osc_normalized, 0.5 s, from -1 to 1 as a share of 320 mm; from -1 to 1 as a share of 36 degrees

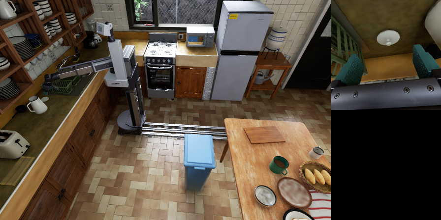R 720 378 133, 44 1 -90, -2 100 1, 94. Base. Camera -714 1809 1297, 7 -72 -69, -100 -8 -2

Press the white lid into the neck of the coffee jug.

[0.000, -0.001, -0.067, 0.000, 0.000, 0.000, -1.00, 0.000, 0.000, 0.000]
